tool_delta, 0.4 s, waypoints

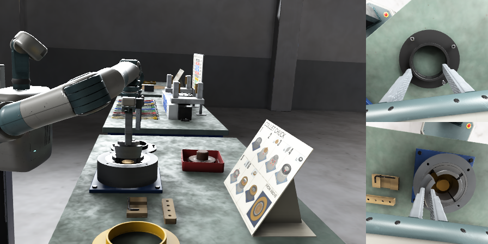R -182 344 1312, 1 100 -1, -10 1 99, 14. L -229 416 1830, -1 100 -1, 34 2 94, 84. Base. Camera 520, 1 20 98, 100 -5 0

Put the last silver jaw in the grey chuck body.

R503500515500501499486 L500505517498500498500 B500500500
